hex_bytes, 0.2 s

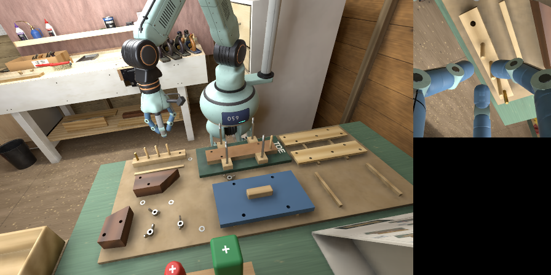R -188 374 549, 1 100 0, -72 1 -69, 22, tips 0 -18 146, 16 10 146, -17 9 146. Base. Camera 522, -7 61 79, 99 11 0

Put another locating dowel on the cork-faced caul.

7DF8309618077FE827D8D800800800800800800800800800800800800
